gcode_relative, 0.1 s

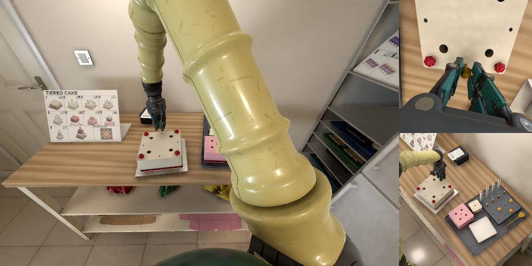R 769 -287 146, 0 0 -100, 66 75 0, 20. Base. Head -37 38. Camera 118 -52 616, 62 -48 -62, -61 -80 0

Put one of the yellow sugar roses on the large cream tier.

G91 G1 X0.3 Y-0.1 Z-6.3 A0.0 B0.0 C0.0 S10.5
